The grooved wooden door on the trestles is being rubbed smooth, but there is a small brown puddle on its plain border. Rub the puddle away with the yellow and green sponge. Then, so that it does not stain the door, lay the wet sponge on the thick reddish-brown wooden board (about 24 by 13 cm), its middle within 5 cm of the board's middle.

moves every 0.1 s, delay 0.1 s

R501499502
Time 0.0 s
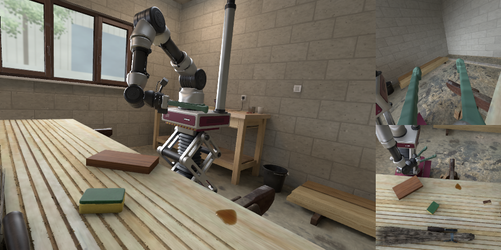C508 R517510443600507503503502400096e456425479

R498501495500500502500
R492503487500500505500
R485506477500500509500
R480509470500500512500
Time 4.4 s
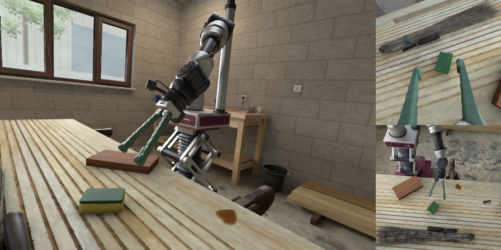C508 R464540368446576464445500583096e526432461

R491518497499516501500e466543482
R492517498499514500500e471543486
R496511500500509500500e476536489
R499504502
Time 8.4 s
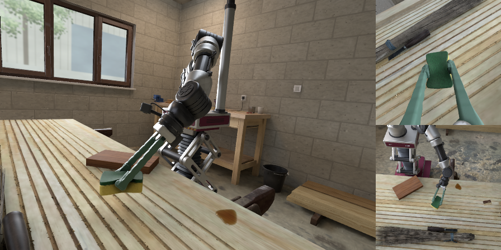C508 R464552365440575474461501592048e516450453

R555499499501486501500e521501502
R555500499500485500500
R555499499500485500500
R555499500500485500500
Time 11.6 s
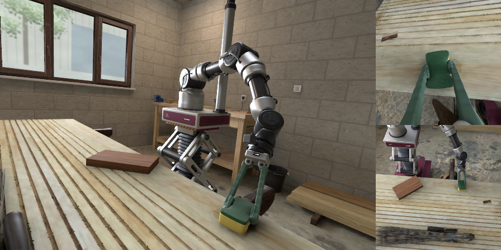C508 R534567360463575445417499555048e552457462

R493501504
R487501512
R482501518
R479501524e501494502
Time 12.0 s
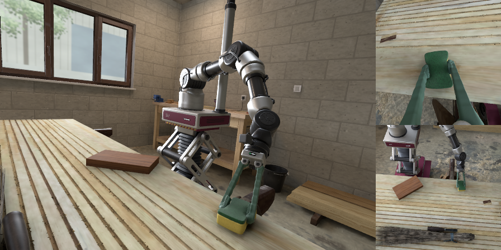C508 R531567361464575445416500555048e552456462

R478501526e504496503
R478502528e507499504
R479502529e510504504
R481503528e511507505
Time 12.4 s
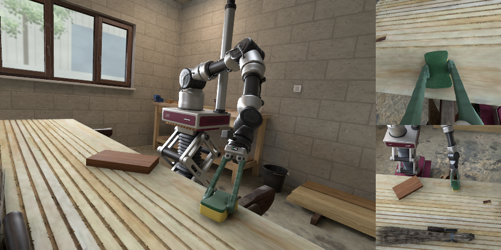C508 R521567371464575444416501555048e559452467

R484503525
R487503521
R491502517
R495502512
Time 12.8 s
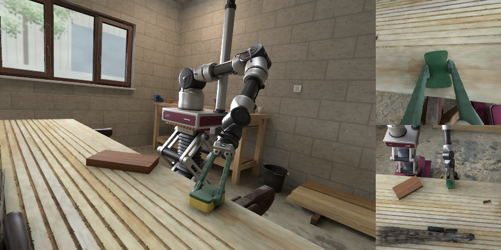C508 R515567379464575444416501555048e570455474

hold
hold
hold
Re481498486
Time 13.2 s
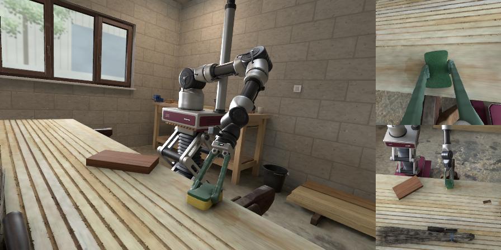C508 R514567381464575444416500555048e572457476

hold
hold
hold
Re481500486
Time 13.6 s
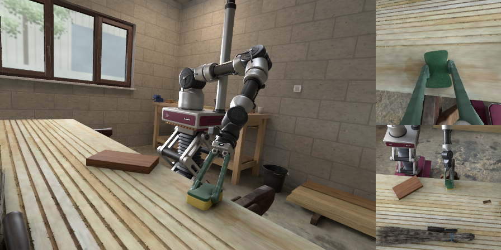C508 R514567381464575444416500555048e571455475

R499501502
R496495505
R492487510
R486478514
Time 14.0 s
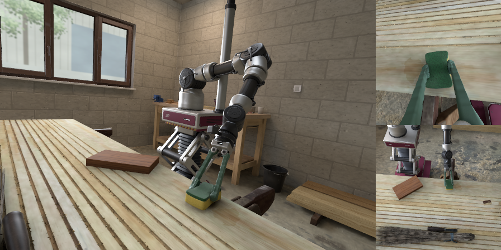C508 R513565382464575445416500555048e570454475

R482471517
R476471522501501500500
R470474528501502500500
R465481532501503500500
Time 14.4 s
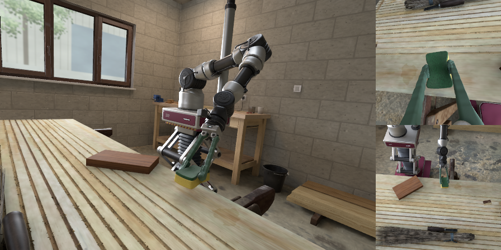C508 R503553389463575445417500556048e570444478

R463489534501504500500
R461496534501504500500e485506486
R460499535501505500500e484512483
R461500535501505500500e480511481
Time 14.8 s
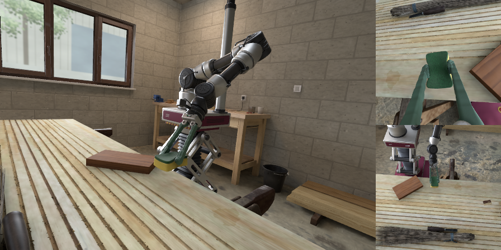C508 R486549403461576448420500560048e569441479

R461500535501505500500
R461500535501505500500
R461500535501505500500
R461500535501505500500
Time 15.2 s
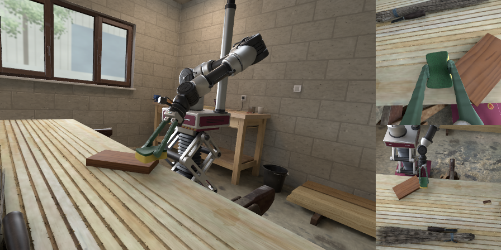C508 R467549417458577452424500566048e566445474

R462500534501504500500
R463500534501504500500e462514476
R465500531500503500500e461514477
R471504527500503500500e462517479
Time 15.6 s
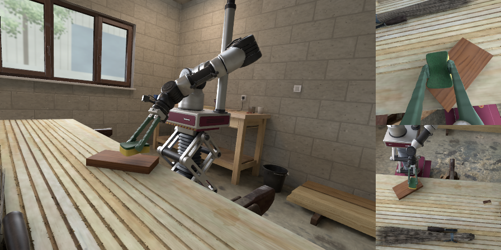C508 R450549430455578455429499570048e556449466

R475510523e464522480
R484516515e470526483
R492519509e477526487
R497516505e483521490
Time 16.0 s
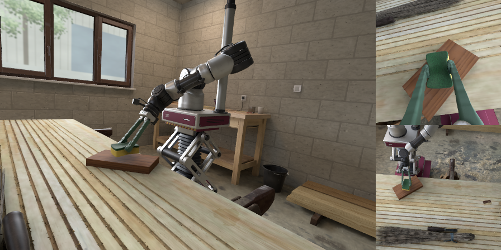C508 R440555438455578456430499571048e547456460

R500512502e486517493
R501506501
hold
hold
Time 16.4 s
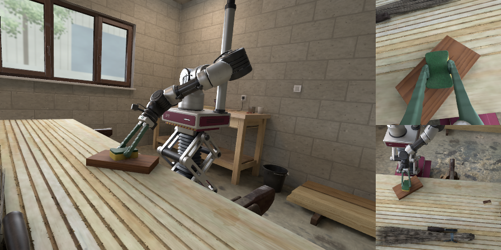C508 R439559439454577456430499571048e546463458

hold
R501500501500500499540
R501499500500500499540
R501499500500500500540
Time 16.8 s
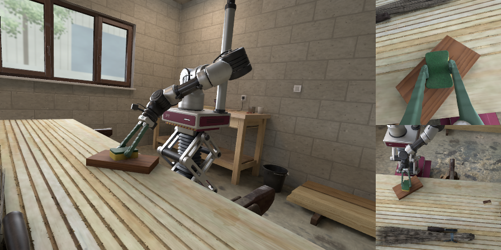C508 R439559439455578456430500571062e546463458

R502496501500500501523
R503489502
R503482503500500500500
R505474505
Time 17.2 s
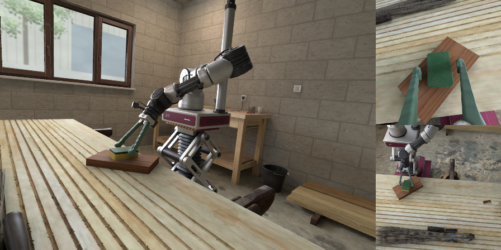C508 R440556439454577456430499571096e547461459

R507468507e493469504
R510464508501500499500e494465507
R511465510
R510469510501500499500
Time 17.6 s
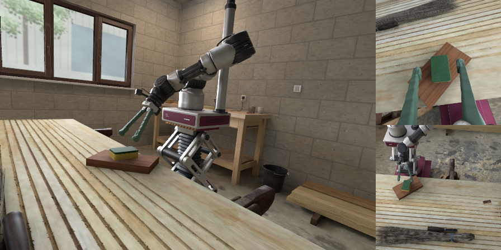C508 R443542442455578457430500571096e549446463

R510474509
R508478507
R507483506
R504490503
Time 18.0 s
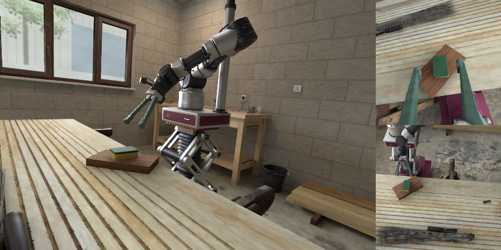C508 R446531445456579457430500571096e551432470

R502497501501500500500
hold
hold
R501499501
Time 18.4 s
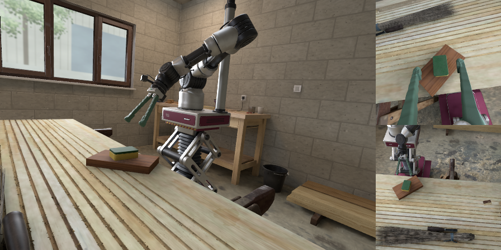C508 R447530446456579458430499571096e551428472

hold
hold
hold
hold
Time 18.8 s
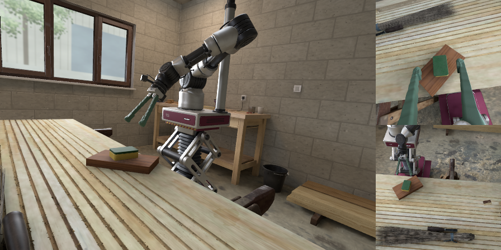C508 R447530446456579458430499571096e551428472

hold
hold
hold
hold
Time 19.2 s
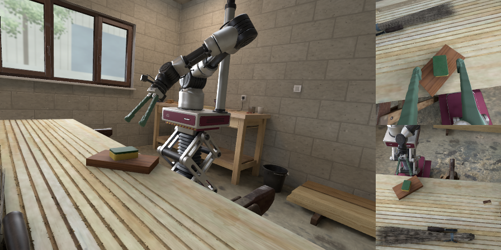C508 R447530446456579458430499571096e551428472

hold
hold
hold
